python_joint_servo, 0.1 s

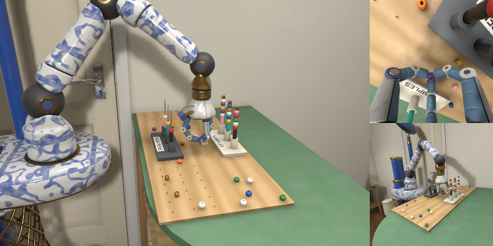R joints -22 33 -36 102 23 53 -121, 519 -48 35, 0 -1 -100, -11 99 -1, 11, tips 0 -14 132, 11 6 132, -12 7 132. Torso joints 488. Base. Camera 275 -876 446, 21 90 -37, 97 -22 1
arm.servo_j([-0.378, 0.571, -0.631, 1.784, 0.407, 0.919, -2.111])
arm.gripper.move(0.011)
arm.move_thumb(0.000, -0.014, 0.132)
arm.move_index(0.011, 0.006, 0.132)
arm.move_middle(-0.012, 0.007, 0.132)
torso.move(0.488)
base.move(0.000, 0.000, 0.000)

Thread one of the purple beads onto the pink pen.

arm.servo_j([-0.438, 0.484, -0.677, 1.770, 0.345, 1.009, -1.992])
arm.gripper.move(0.000)
arm.move_thumb(0.000, -0.011, 0.131)
arm.move_index(0.007, 0.004, 0.130)
arm.move_middle(-0.008, 0.005, 0.130)
